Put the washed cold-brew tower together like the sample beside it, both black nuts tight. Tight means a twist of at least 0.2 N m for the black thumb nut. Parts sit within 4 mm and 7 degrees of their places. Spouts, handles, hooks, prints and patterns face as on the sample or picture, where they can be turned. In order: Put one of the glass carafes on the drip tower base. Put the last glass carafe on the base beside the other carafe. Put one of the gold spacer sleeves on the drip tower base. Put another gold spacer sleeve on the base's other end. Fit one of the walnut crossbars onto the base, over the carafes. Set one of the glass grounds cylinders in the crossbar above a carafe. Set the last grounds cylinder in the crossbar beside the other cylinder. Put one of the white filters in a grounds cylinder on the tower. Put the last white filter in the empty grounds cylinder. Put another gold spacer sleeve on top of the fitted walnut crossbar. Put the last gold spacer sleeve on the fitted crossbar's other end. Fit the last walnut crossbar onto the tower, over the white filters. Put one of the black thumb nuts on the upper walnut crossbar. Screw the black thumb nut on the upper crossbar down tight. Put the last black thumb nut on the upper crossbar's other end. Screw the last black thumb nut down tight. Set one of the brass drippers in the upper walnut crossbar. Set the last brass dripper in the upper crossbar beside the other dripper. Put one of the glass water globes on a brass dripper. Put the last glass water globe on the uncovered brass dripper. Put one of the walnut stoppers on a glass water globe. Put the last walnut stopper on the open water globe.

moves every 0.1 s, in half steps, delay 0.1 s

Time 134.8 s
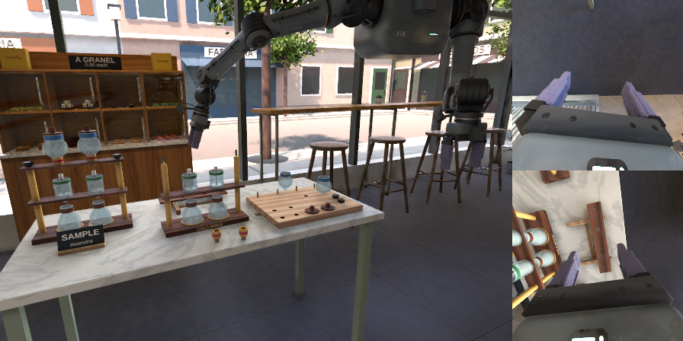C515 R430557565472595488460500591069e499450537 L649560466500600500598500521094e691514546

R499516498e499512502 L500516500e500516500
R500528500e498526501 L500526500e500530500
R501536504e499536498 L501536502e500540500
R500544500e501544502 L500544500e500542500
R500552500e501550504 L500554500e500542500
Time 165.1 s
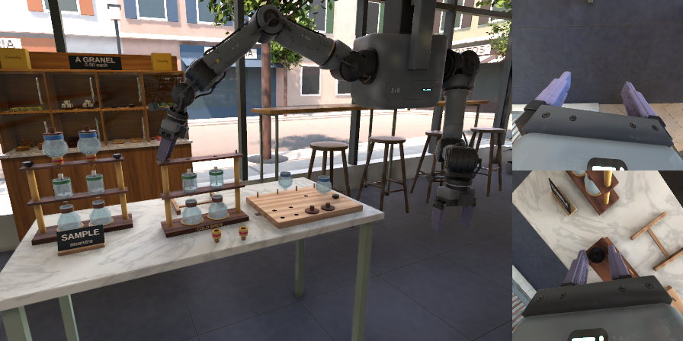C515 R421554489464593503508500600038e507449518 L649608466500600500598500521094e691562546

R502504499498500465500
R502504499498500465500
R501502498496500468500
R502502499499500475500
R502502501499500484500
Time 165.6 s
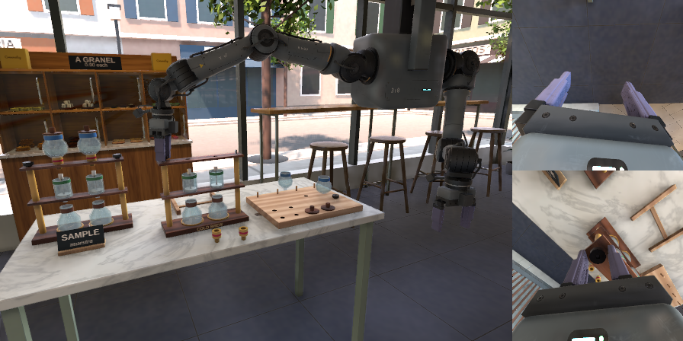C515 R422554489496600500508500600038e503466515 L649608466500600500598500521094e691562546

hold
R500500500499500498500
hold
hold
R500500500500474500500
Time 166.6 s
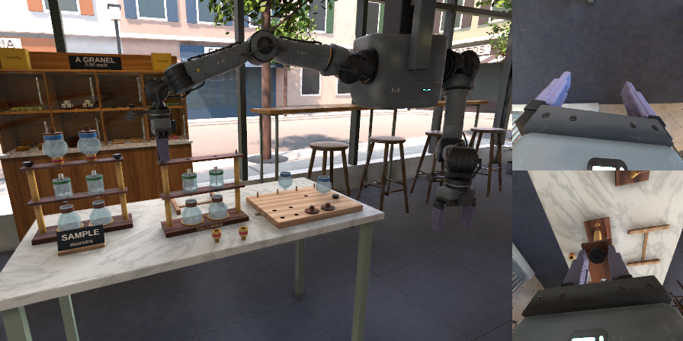C515 R422555489500600500448500586038e502467515 L649608466500600500598500521094e691562546

R498500501500398500500
R498500501500400500500
R500500500500400500500
R499500498500400500500
R499500498500398500500
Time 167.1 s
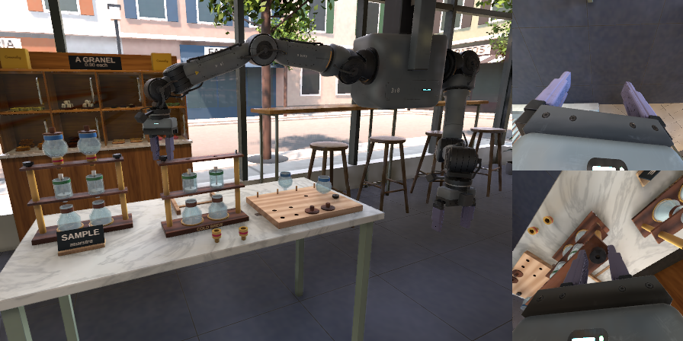C515 R422554489500600500400500496038e502469515 L649608466500600500598500521094e691562546

R500500500499398498500
R500500500499400498500
R502502499500400500500
R502500499500400500500
R500500500500398500500
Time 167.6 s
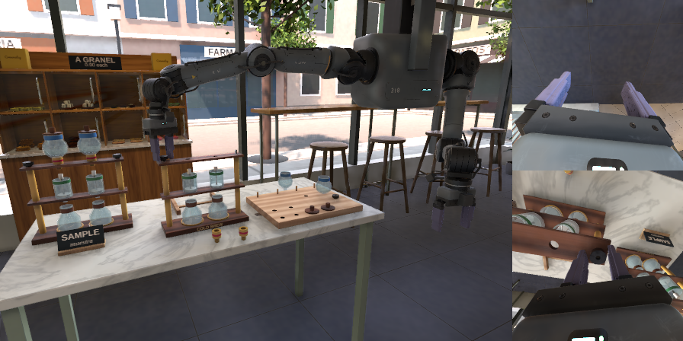C515 R422554489500600500447500415038e501478518 L649608466500600500598500521094e691562546

R500500500499398498500
R500500500499400498500
R500500500500400500500
R500500500500400500478
R500500500500406500500
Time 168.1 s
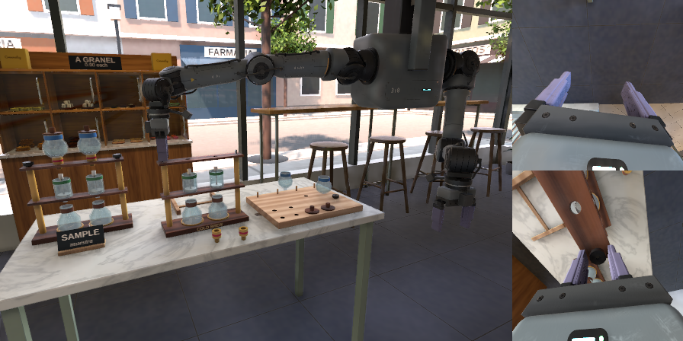C515 R422554489500600500540500408038e500483520 L649608466500600500598500521094e691562546

R500502500500420500500
R500500500500452500500
hold
hold
hold
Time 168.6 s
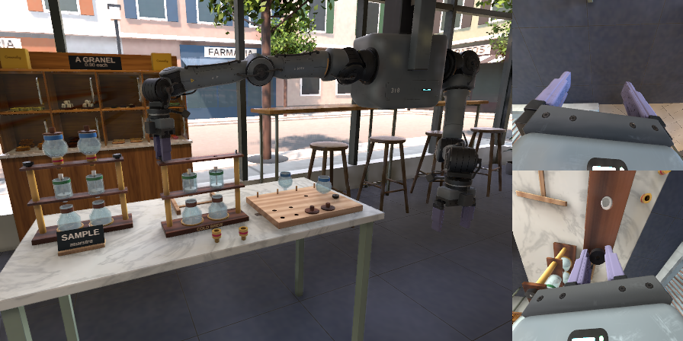C515 R422554490500600500572500430028e500484521 L649608466500600500598500521094e691562546

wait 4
R501500498
hold
hold
hold
R501500498500532500500
R501500498500568500500
R501500498500590500500
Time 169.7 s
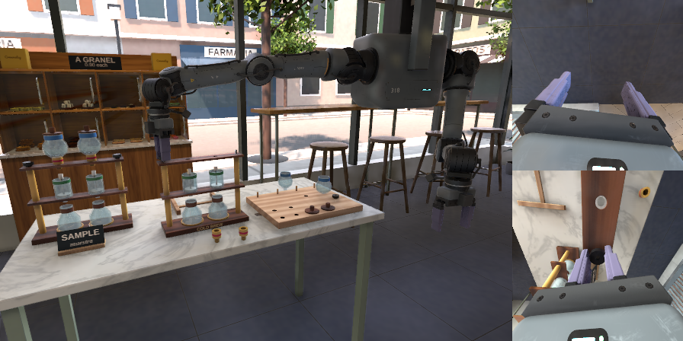C515 R422554490500600500552500415028e500483520 L649608467500600500598500521094e691562546

R499500498500600500500
R499500498500604500500
R499500498500606500500
R500500500500608500500
R500500500500608500500
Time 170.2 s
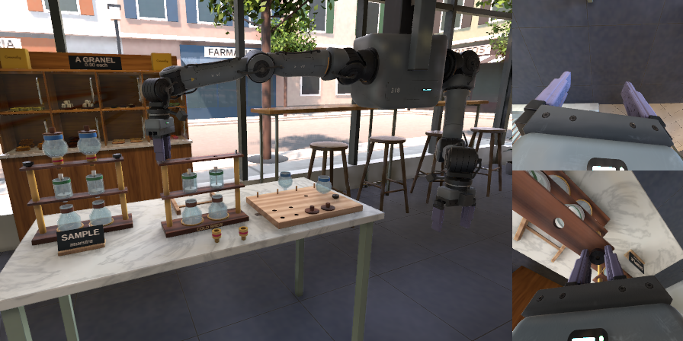C515 R422555489500600500458500409028e500480519 L649608466500600500598500521094e691562546

R500500500500606500500
R500500500500604500500
R500500500500604500500
R501500502500606500500
R501500502500604500500
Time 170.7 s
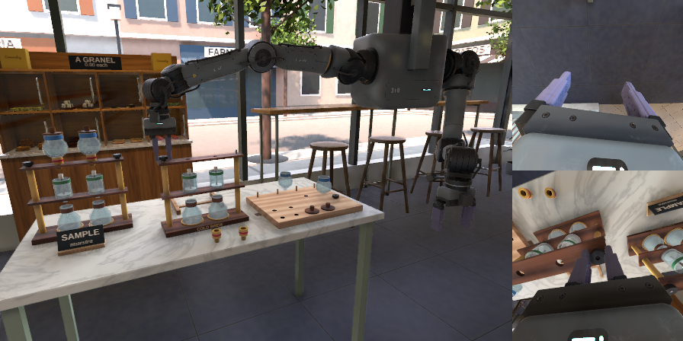C515 R422555489500600500403500476028e501473516 L649608466500600500598500521094e691562546

R502500501500604500500
R502500501500604500500
R502500501500604500500
R502500501500604500500
R502500501500604500500
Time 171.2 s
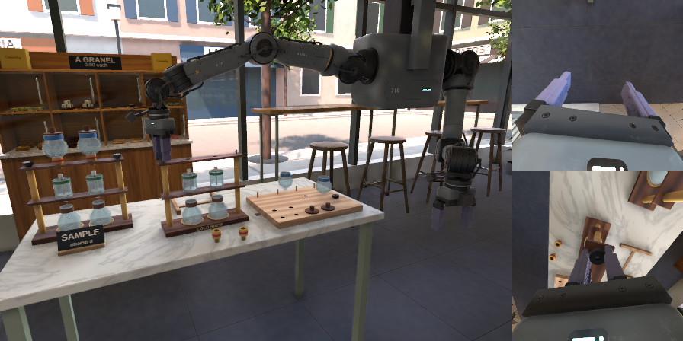C515 R421555489500600500435500576028e502468515 L649608466500600500598500521094e691562546

R502500501500606500500
R504500501500606500500
R504500501500604500500
R504500501499604498500
R504500501499604498500
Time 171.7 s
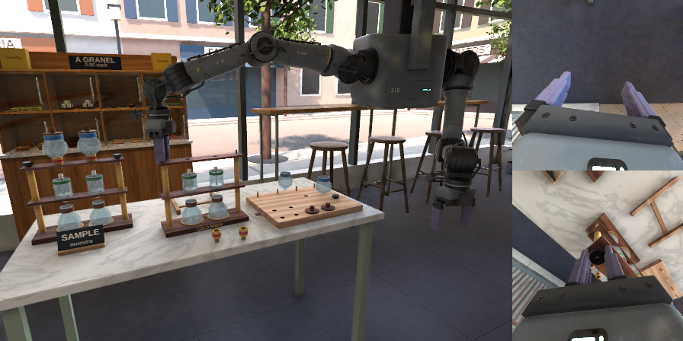C515 R421555489499600500529500596028e502470515 L649608466500600500598500521094e691562546

R504500499499604498500
R504500499498606499500
R504500499498606501500
R502500499500604500500
R502500499498604499500
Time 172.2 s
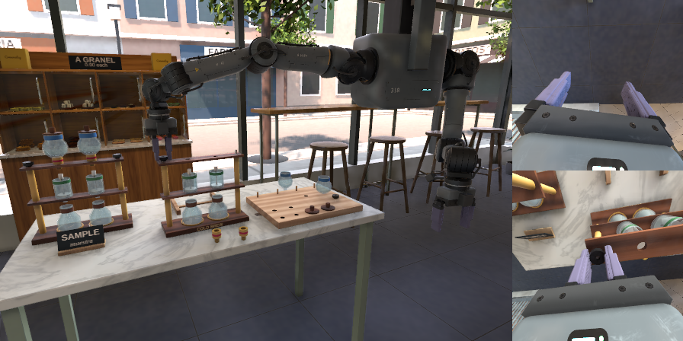C515 R422555489500600501596500527028e502474513 L649608466500600500598500521094e691562546

R502500499498604501500
R502500499500604500500
R502500499500604500500
R500500500500604500500
R500500500500606500500
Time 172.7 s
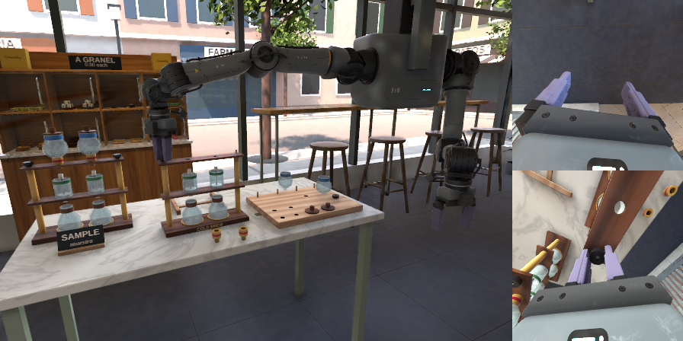C515 R422555489500600500581500442028e503477512 L649608466500600500598500521094e691562546

R500500500498604501500
R500500500500590500500
R500500500500574500500
R500500500500544500500
R498500501500514500500
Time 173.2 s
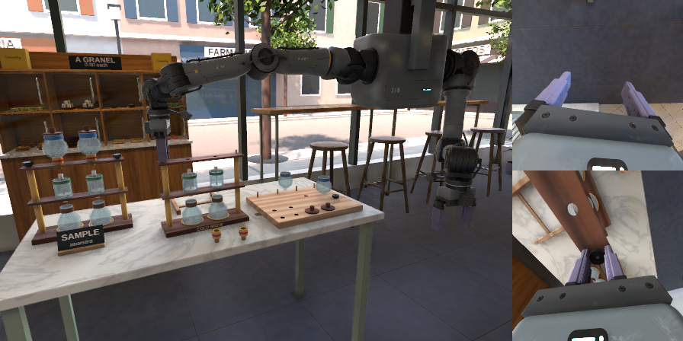C515 R422555489500600500512500401028e503478512 L649608466500600500598500521094e691562546

hold
hold
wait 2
R498500501500496500510
R498500501500486500500
R498500501500454500500
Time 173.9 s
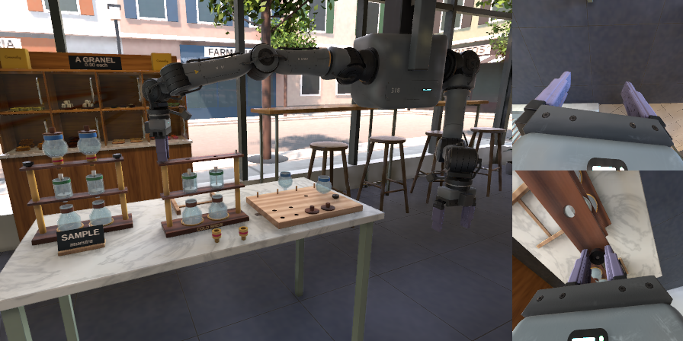C515 R422555489500600500511500401028e503479511 L649608466500600500598500521094e691562546

R498500501500422500500
R498500501500404500500
R500500500500398500500
R502500499500396500500
R502500499500396500500
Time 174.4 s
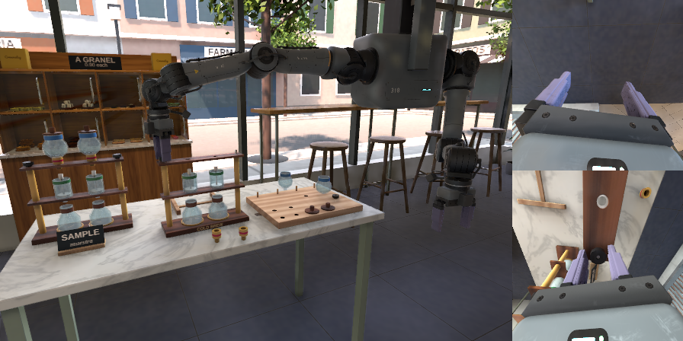C515 R422555489500600500573500431038e502477512 L649608466500600500598500521094e691562546

R500500500500398500500
R500498500500398500500
R500498500500398500500
R500500500500398500500
R500502500500396500500
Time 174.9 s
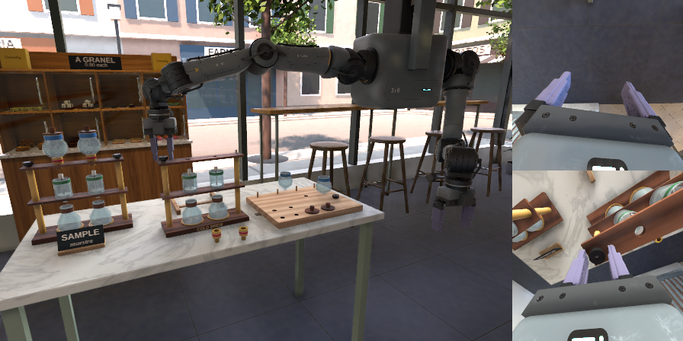C515 R422555489500600500595500531038e502473514 L649608466500600500598500521094e691562546

R500500500500396500500
R500500500500398500500
R500500500500398500500
R500500500500398500500
R500498500500398500500
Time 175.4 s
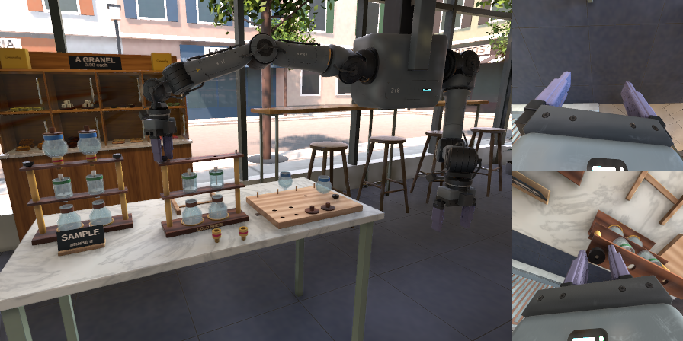C515 R422555489500600500526500597038e502469515 L649608466500600500598500521094e691562546

R498500501500398500500
R500500500500398500500
R500500500500398500500
R499500498500400500500
R500500500500400500500
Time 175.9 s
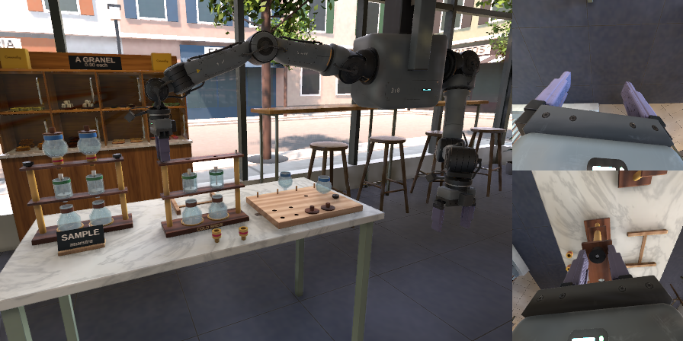C515 R422555489500600501434500575038e502468515 L649608466500600500598500521094e691562546

R500500500498398501500
R499500498498398501500
R500500500500398500500
R500500500500398500500e495520506
R500502500499398498500
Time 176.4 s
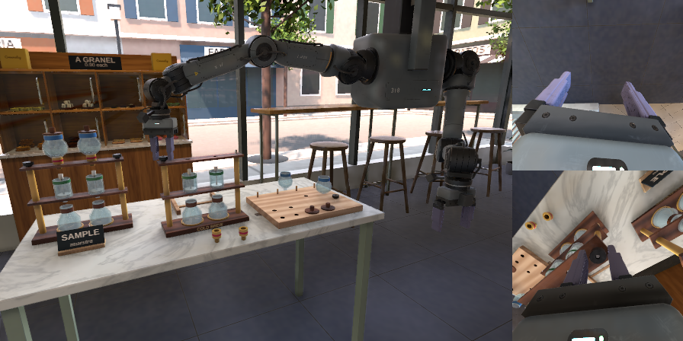C515 R422555489500600500401500487038e502471516 L649608466500600500598500521094e691562546

R499500498500398500500
R500502500500400500500
R500500500500400500500
R500500500500398500500
R500500500500398500500
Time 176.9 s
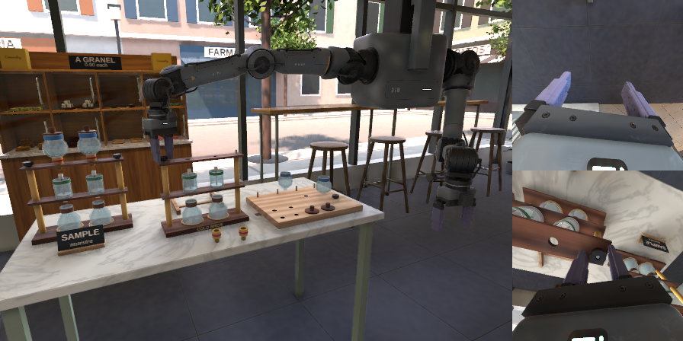C515 R422555489500600500446500416038e500479519 L649608466500600500598500521094e691562546

R500500500500398500500
R502500499500398500500
R502500499502398499478
R500500500502406499500
R500500500500420500500
